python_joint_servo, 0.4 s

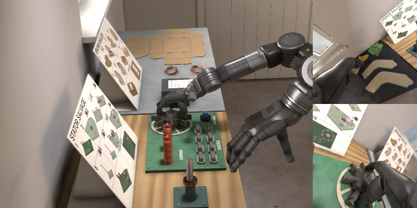R joints 120 57 -122 75 -121 42 -115, 691 -491 42, 19 -9 -98, 88 -43 21, 76, tips 15 2 125, 23 93 125, 7 94 125, -10 43 55, -22 42 50. L joints 136 52 -75 91 -93 101 -141, 528 281 360, -1 0 -100, -100 0 1, 96, tips 15 12 123, 21 -106 124, 4 -106 125, -13 -107 122, -28 -104 102. Torso joints 140. Base. Camera 723 1145 939, 1 -89 -45, -100 1 -5
right.servo_j([2.092, 1.002, -2.134, 1.308, -2.116, 0.740, -2.012])
right.gripper.move(0.076)
right.move_thumb(0.015, 0.002, 0.125)
right.move_index(0.023, 0.093, 0.125)
right.move_middle(0.007, 0.094, 0.125)
right.move_ring(-0.010, 0.043, 0.055)
right.move_little(-0.022, 0.042, 0.050)
left.servo_j([2.368, 0.899, -1.317, 1.587, -1.620, 1.763, -2.465])
left.gripper.move(0.096)
left.move_thumb(0.015, 0.012, 0.123)
left.move_index(0.021, -0.106, 0.124)
left.move_middle(0.004, -0.106, 0.125)
left.move_ring(-0.013, -0.107, 0.122)
left.move_little(-0.028, -0.104, 0.102)
torso.move(0.140)
base.move(0.000, 0.000, 0.000)

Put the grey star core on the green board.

right.servo_j([2.078, 1.002, -2.133, 1.306, -2.126, 0.732, -2.001])
right.gripper.move(0.061)
right.move_thumb(0.017, 0.036, 0.122)
right.move_index(0.024, 0.078, 0.126)
right.move_middle(0.005, 0.076, 0.123)
right.move_little(-0.021, 0.042, 0.050)
left.servo_j([2.367, 0.900, -1.317, 1.588, -1.619, 1.763, -2.465])
